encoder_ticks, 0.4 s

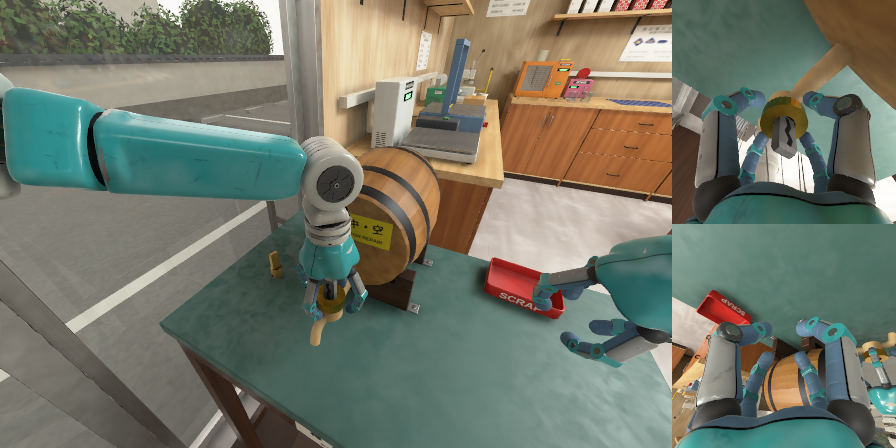R joints 32 63 -60 137 34 -81 14, 344 -255 213, 39 3 -92, 39 90 20, 40, tips 0 -26 123, 27 0 123, 0 27 123, -27 0 123. L joints 62 14 -77 71 64 -77 -140, 433 20 126, 0 -1 -100, 87 -49 1, 57, tips 0 36 123, 36 0 123, 0 -35 123, -36 0 123. Torso joints 653. Base. Head 2 34. Camera 162 2 450, 83 3 -56, 3 -100 0
2415,2760,1366,3606,2440,1124,2203,40,0,-26,123,27,0,123,0,27,123,-27,0,123,2750,2202,1170,2854,2781,1176,459,57,0,36,123,36,0,123,0,-35,123,-36,0,123,653,0,0,2048,2070,2434

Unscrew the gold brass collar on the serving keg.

2415,2760,1366,3606,2440,1124,2203,40,0,-27,124,27,0,123,0,27,123,-27,0,123,2750,2201,1170,2853,2781,1176,461,42,0,29,122,28,0,122,0,-28,122,-29,0,122,653,0,0,2048,2070,2433
